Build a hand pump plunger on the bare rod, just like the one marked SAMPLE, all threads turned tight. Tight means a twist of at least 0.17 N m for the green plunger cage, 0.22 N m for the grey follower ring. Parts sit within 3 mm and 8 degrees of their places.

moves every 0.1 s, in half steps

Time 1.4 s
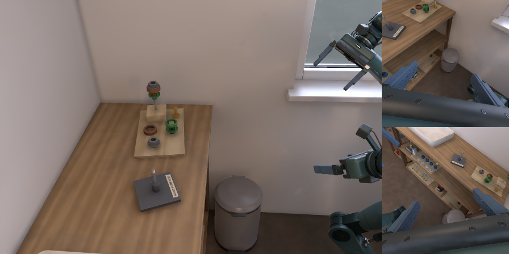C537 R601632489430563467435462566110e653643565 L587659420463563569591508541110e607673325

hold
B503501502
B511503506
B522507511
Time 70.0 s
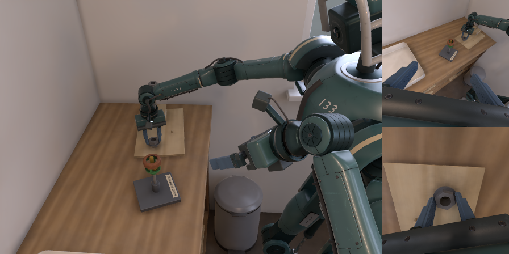C537 R449714514500600500405500470036e523641520 L515612382446563556576508564110e561626296

hold
hold
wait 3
R500474500
R499446494500498500500
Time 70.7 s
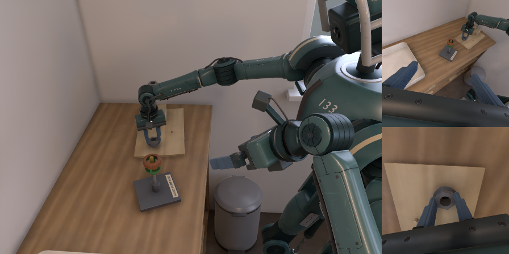C537 R449713514500600500405500470035e523641521 L515612382446563556576508564110e561626296

R502422471500482500500
R507418444500462500500
R509422418500446500500
R511428403500436497500
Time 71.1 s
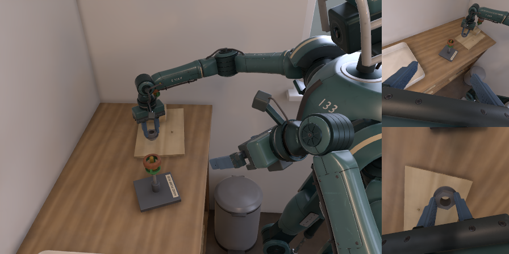C537 R451696504499600500415499448035e523634525 L515612382446563556576508564110e561626296

R513434398500432497500
R513436398498432499500
R513436398498434499500
R511434396498432499500
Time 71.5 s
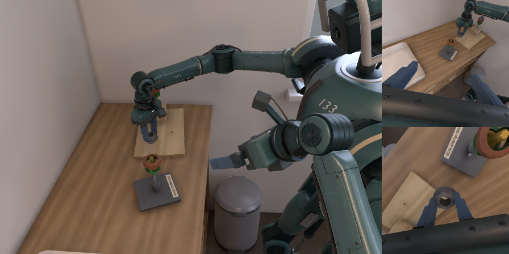C537 R453682482500600500450500413035e519629520 L515612382446563556576508564110e561626296

R511436396500432500500
R511440399500432500500
R512452402500428500500
R512472412498426499500
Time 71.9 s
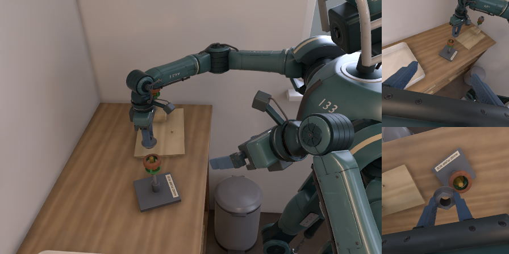C537 R456670461500600500500500400035e514623509 L515612382446563556576508564110e561626296

R509502441498440499500
R504524473500458500500
R499524494500480500500
hold
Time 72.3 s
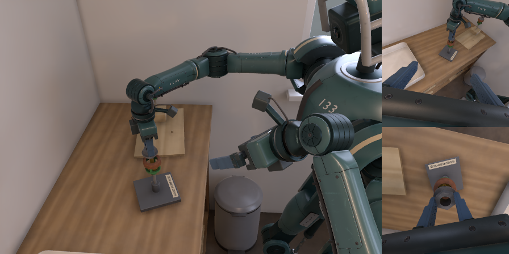C537 R457672453500600500531500405035e512624504 L515612382446563556576508564110e561626296

hold
hold
R503504502
R503512502
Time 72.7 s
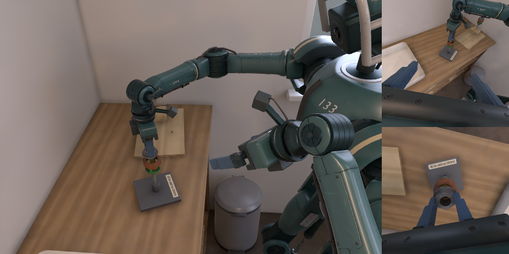C537 R457674453500600500532500405035e512624504 L515612382446563556576508564110e561626296

R503516502
R502514501
R503514500
R501514498
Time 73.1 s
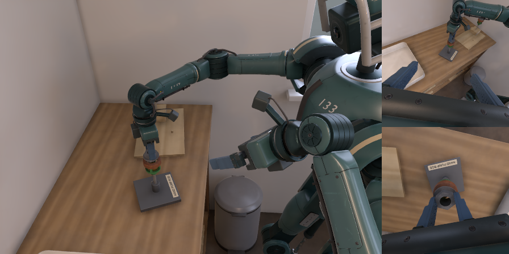C537 R458677453500600500532500405035e512626505 L515612382446563556576508564110e561626296

R500514500
R500512500
hold
hold
hold
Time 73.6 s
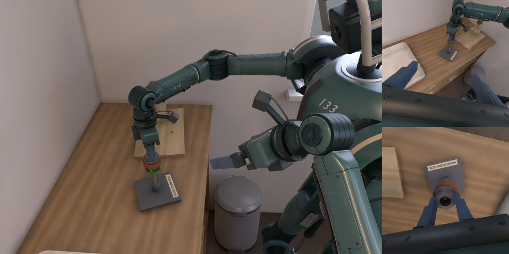C537 R458678453500600500532500405035e512627505 L515612382446563556576509564110e561626296

R500502500500530500500
R500500500499564502500
R500500500499592502500
R500500500500608500500
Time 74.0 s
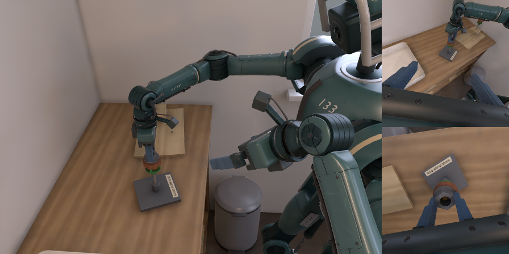C537 R458678453500600500492500400035e513627505 L515612382446563556576508564110e561626296

R500500500500616500500
R500500500502618501500
R500500500502616501500
R500500500502618501500
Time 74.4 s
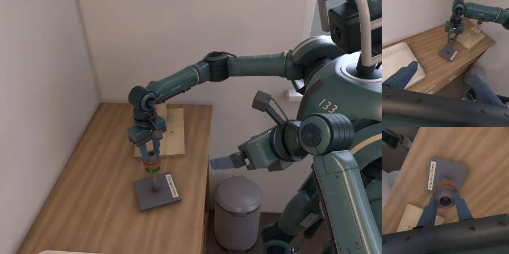C537 R458678453500600500420500440035e513629505 L515612382446563556576508564110e561626296

R500500500502618501500
R500500500502620501500
R500500500502618501500
R500500500502618501500e502516497
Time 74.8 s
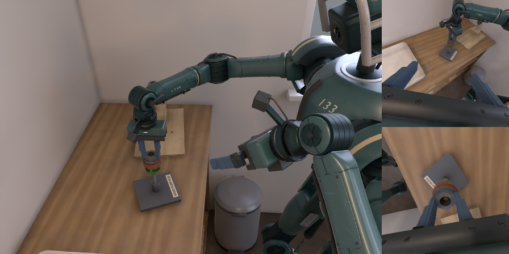C537 R458679453500600500402500522035e513630505 L515612382446563556576508564110e561626296

R500500500502618501500
R500500500502618501500
R500500500502618501500
R500502500502618501500
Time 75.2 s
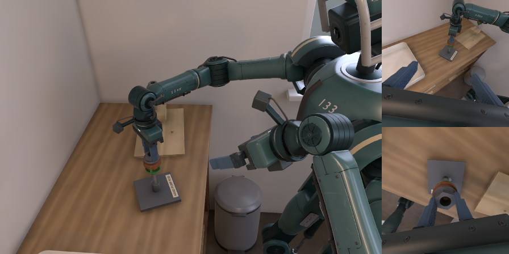C537 R458679453500600500452500588035e513633504 L515612382446563556576508564110e560626296

R500502500503620500500
R500502500503618500500
R502500501503618500500
R502500501503618500500
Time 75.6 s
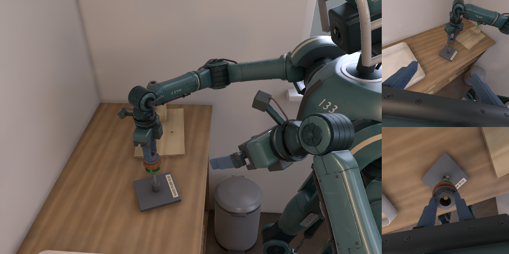C537 R458679453500600499536501593035e513635503 L515612382446563556576508564110e561626296

R500502500503618500500
R500502500503616500500
R500502500503618500500
R502500501503614500500
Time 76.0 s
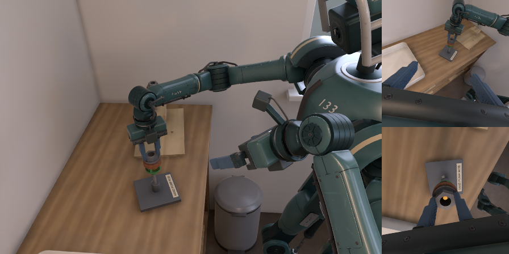C537 R458679453500600500594500533035e514637502 L515612382446563556576508564110e560626296

R502500501501590498500
R500500500500562500515e502514491
R500500500500532500500
hold
